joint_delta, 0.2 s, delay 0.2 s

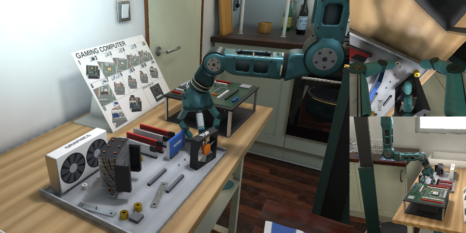R joints 17 -9 100 -5 -61 -164, 347 -76 45, -12 12 -98, -86 49 17, 60, tips 0 -38 144, 33 19 144, -33 19 144. Torso joints 824. Base. Camera 431 759 488, 0 -91 -41, -100 0 0

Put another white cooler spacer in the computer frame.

R491502498470502546493t500504496i495497493m505497493 B500500500
